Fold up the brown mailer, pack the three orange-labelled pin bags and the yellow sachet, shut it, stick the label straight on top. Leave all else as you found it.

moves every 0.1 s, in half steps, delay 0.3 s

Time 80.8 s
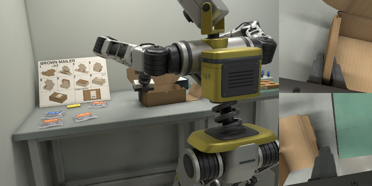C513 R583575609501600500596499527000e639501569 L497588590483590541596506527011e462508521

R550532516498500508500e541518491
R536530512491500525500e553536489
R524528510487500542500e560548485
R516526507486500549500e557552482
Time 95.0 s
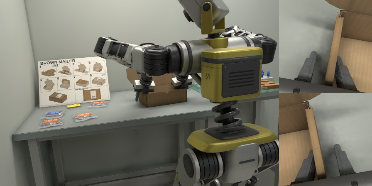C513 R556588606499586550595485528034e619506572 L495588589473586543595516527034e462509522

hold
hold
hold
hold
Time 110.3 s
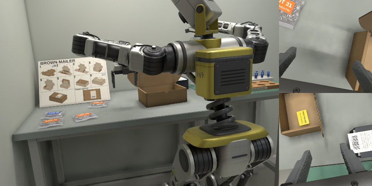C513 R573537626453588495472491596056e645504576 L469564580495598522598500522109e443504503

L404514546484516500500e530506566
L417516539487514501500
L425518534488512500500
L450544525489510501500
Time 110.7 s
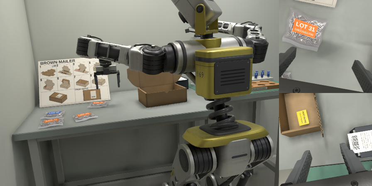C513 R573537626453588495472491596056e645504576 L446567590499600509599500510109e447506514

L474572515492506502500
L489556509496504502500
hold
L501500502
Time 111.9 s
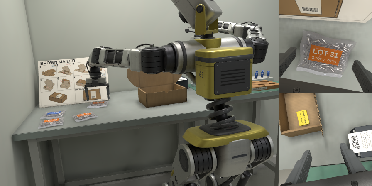C513 R573537626453588495472491596056e645504576 L433589596500600500600500502109e456520529

L503506501500500500490
L500506500500500500490
L500506500500500500490
L502506499499500498490
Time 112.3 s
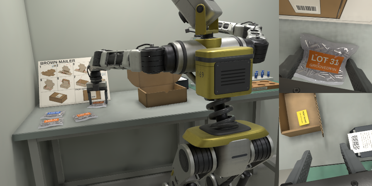C513 R573537626453588495472491596056e645504576 L433592596500600500600500502082e457522529

hold
hold
L500506500500500500490
L501506502500500500490
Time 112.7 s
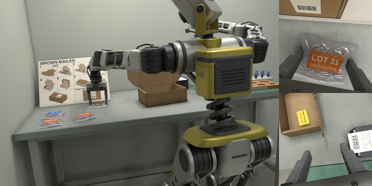C513 R573537626453588495472491596056e645504576 L433592596500600500600500503074e457522530

L500506500500500500490
L502506499500500500490
L500506500500500500490
L500506500499502498490
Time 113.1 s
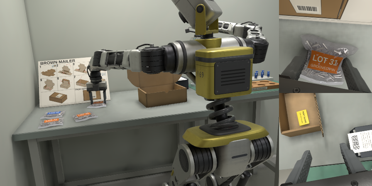C513 R573537626453588495472491596056e645504576 L433592596500600500600500503059e457522530

L502506499499502498490
L502506499498500501490
L501506497498500501490e501494502
L502506499500500500490
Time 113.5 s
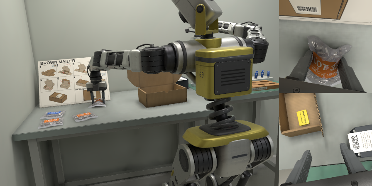C513 R573537626453588495472491596056e645504576 L433592596500600501600500502043e457522530

L500506500499500498490
L501506497499500498490
L502506499500500500490
L501506497500500500490
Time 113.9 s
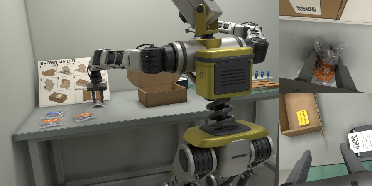C513 R573537626453588495472491596056e645504576 L433592596500600500600500503026e457521530

L504506498497500499491
L504506498497500499491
hold
L502504499499502498495
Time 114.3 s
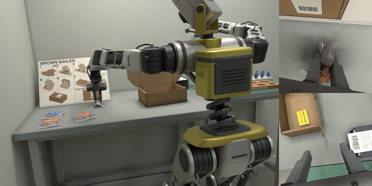C513 R573537626453588495472491596056e645504576 L433591596499600500600501503013e457521530

L503480501
L504448500
L502418499
L505404497500498500500
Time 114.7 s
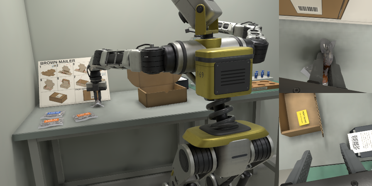C513 R573537626453588495472491596056e645504576 L433590596500600500600500502009e457521530

L527416487e484446470
L554436474500498500500
L582460462500496500500
L600478454500494500500
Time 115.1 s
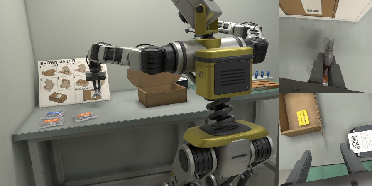C513 R573537626453588495472491596056e645504576 L436572595500600500600500503009e454511526

L610486451499494498500e480474456
L612486450499496498500
L613486451499496498500
L611488457499494498500
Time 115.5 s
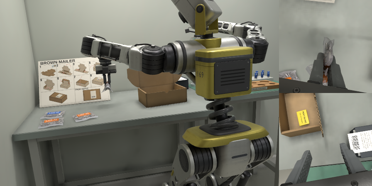C513 R573537626453588494472491596056e645504576 L456566586499600501600501506009e448504514

L605490471
L603494491499498498500e525480532
L599498514499498498500e538480552
L593502531e547488563
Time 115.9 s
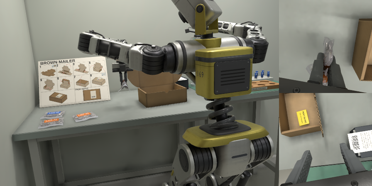C513 R573537626453588495472491596056e645504576 L480563577499600501600501510009e448500513

L589504542499498498500e556492568
L590506546
L589504549
L584504545
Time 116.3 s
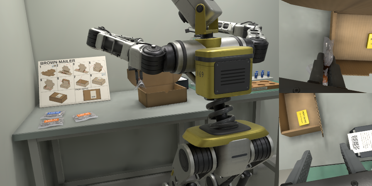C513 R573537626454588495472491596056e645504576 L501564583500600500599500511009e458497526

L552502528
L518500508
L500498500
hold
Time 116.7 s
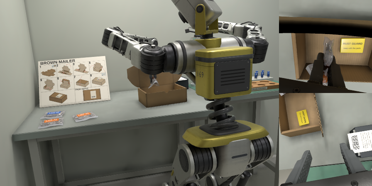C513 R573537626453588495472491596056e645504576 L517565592500600499599500511009e471498538

hold
hold
L498498501500498500500
hold
hold
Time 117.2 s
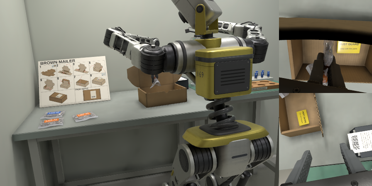C513 R573537626453588495472491596056e645504576 L518565592500600500599500511009e471498538

hold
L500538500e501514506
L500578500e502532512
L500592500e503540514
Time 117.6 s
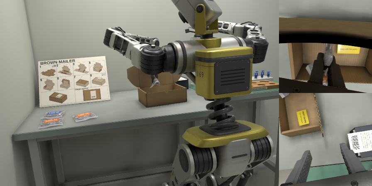C513 R573537626453588495472491596056e645504576 L517565592500600500599500512009e471498538

L501582502e505538513
L500568500e507532512
L500556500500500500535
L500530500
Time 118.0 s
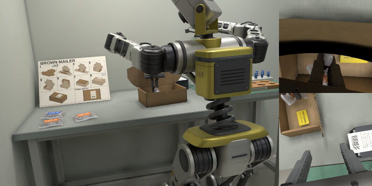C513 R573537626453588495472491596056e645504576 L517582593500600500599500512009e472506541

hold
hold
L498494501
L498458501
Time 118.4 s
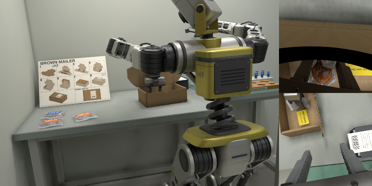C513 R573537626453588495472491596056e645504576 L518590592500600500599500512044e473510542

L499420498
L493406495
L481416490500500500508e484452475
L458436478500498500500e465464462
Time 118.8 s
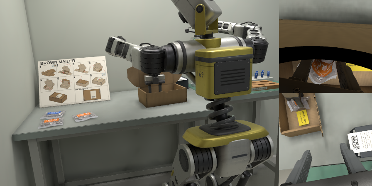C513 R573537626453588495472491596056e645504576 L517581592500600500599500512044e472506540

L434454463500498500512e446480448
L412472453500496500500e434490434
L399484446498494501513e432494423
L395492442498494501500
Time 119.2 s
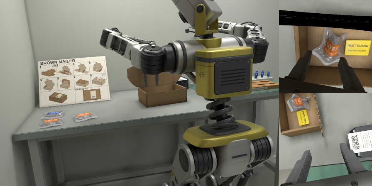C513 R573537626453588495472491596056e645504576 L508566588500600501599500513064e464498532

L395494442500492500513
L393498443500490500500
L394504444498488501512e457518414
L394508444498486501500
